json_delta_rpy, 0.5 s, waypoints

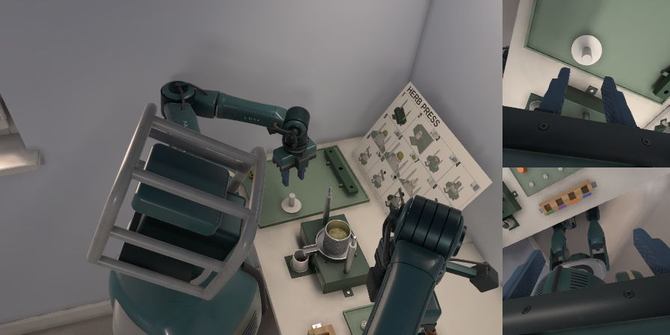R 326 -132 512, 0 0 -100, 0 -100 0, 110. L 282 476 137, 1 0 -100, 90 43 1, 40. Base. Camera 121 -436 1151, 3 69 -73, 100 -6 -1

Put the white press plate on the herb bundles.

{"right": {"position": {"x": 0.1, "y": -0.1, "z": -0.1}}, "left": {"position": {"x": 1.2, "y": 1.5, "z": -84.5}}, "base": {"forward": -0.2, "left": 0.0, "turn_left": 0.0}}
